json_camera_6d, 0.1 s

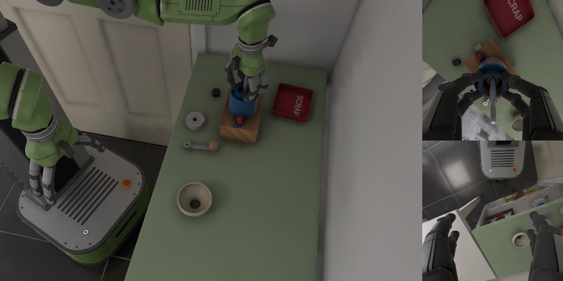R -299 61 772, 1 54 84, 53 -71 45, 126, tips 18 -74 147, 18 74 147, -18 74 147, -18 -74 147. L 92 -144 987, 1 54 84, 60 67 -43, 30, tips 19 23 146, 18 -24 146, -18 -25 146, -18 25 146. Base. Camera 918, 0 -54 -84
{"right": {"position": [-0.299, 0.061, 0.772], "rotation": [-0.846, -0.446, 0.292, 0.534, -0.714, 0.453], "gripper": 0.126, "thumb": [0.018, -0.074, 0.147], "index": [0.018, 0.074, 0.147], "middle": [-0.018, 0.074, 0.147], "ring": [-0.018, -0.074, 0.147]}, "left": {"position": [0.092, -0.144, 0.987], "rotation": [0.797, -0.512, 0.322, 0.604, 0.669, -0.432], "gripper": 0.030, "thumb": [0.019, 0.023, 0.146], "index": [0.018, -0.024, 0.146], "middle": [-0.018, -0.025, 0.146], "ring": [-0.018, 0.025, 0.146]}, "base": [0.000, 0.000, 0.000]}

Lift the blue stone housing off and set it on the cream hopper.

{"right": {"position": [-0.299, 0.061, 0.772], "rotation": [-0.846, -0.446, 0.293, 0.534, -0.714, 0.453], "gripper": 0.126, "thumb": [0.018, -0.074, 0.147], "index": [0.018, 0.074, 0.147], "middle": [-0.018, 0.074, 0.147], "ring": [-0.018, -0.074, 0.147]}, "left": {"position": [0.092, -0.146, 0.984], "rotation": [0.797, -0.512, 0.322, 0.604, 0.669, -0.432], "gripper": 0.015, "thumb": [0.018, -0.003, 0.135], "index": [0.018, 0.013, 0.127], "middle": [-0.018, 0.013, 0.128], "ring": [-0.018, -0.012, 0.128]}, "base": [0.000, 0.000, 0.000]}
